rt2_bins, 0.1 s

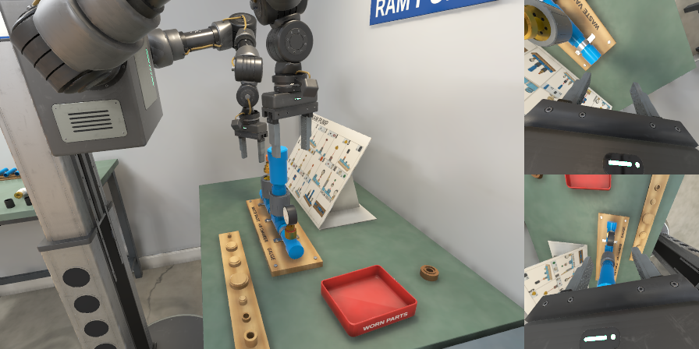R 430 -203 301, 0 0 -100, -94 -35 0, 69. L 403 159 168, 0 0 -100, -60 80 0, 71. Base. Camera 252 -779 491, 17 91 -38, 98 -21 -6

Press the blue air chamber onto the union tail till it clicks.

0 128 128 128 128 128 128 95 125 140 134 128 128 128 90 128 128 128
